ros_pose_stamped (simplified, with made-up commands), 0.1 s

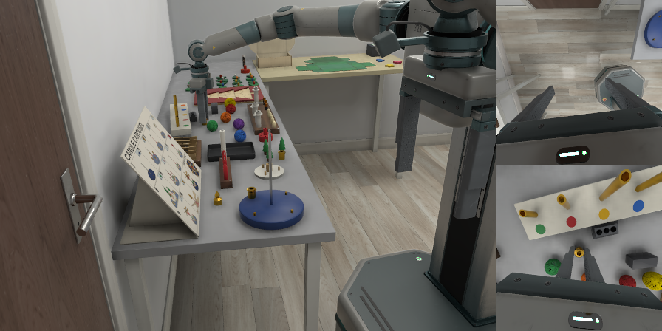R 607 -667 24, 0 0 -100, -40 -92 0, 23. L 414 440 261, 0 0 -100, 0 -100 0, 128. Base. Camera 766 892 541, -18 -89 -42, -97 22 -4
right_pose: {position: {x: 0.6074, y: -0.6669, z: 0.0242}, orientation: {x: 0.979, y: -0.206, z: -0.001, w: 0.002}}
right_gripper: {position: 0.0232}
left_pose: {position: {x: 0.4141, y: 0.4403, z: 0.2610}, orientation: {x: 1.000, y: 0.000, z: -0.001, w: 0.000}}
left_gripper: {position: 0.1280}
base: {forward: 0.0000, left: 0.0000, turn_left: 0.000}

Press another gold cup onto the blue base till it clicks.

right_pose: {position: {x: 0.6075, y: -0.6667, z: 0.0235}, orientation: {x: 0.979, y: -0.205, z: -0.002, w: 0.003}}
right_gripper: {position: 0.0001}
left_pose: {position: {x: 0.4143, y: 0.4402, z: 0.2609}, orientation: {x: 1.000, y: 0.000, z: -0.001, w: 0.000}}
base: {forward: -0.0002, left: 0.0000, turn_left: 0.000}
